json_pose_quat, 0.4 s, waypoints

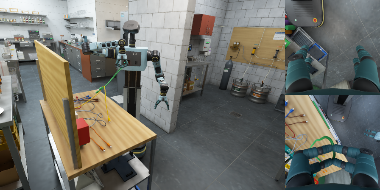R 303 -58 1210, 0 0 -100, -20 98 0, 0, tips 19 -6 108, 19 7 109, -19 7 109, -19 -6 109. L 272 340 834, 0 0 -100, 0 100 0, 112, tips 19 66 131, 19 -66 131, -19 -66 131, -19 66 131. Base. Camera 1660 188 1540, -92 -3 -39, -6 100 5
{"right": {"position": [0.303, -0.058, 1.210], "rotation": [0.001, -0.102, 0.995, -0.002], "gripper": 0.000, "thumb": [0.019, -0.006, 0.108], "index": [0.019, 0.007, 0.109], "middle": [-0.019, 0.007, 0.109], "ring": [-0.019, -0.006, 0.109]}, "left": {"position": [0.272, 0.340, 0.834], "rotation": [0.002, 0.000, -1.000, -0.001], "gripper": 0.112, "thumb": [0.019, 0.066, 0.131], "index": [0.019, -0.066, 0.131], "middle": [-0.019, -0.066, 0.131], "ring": [-0.019, 0.066, 0.131]}, "base": [0.000, 0.000, 0.000]}

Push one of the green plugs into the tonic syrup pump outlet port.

{"right": {"position": [0.302, -0.053, 1.210], "rotation": [-0.001, -0.096, 0.995, 0.002], "thumb": [0.019, 0.009, 0.095], "index": [0.019, -0.014, 0.086], "middle": [-0.019, -0.013, 0.087], "ring": [-0.019, 0.014, 0.087]}}
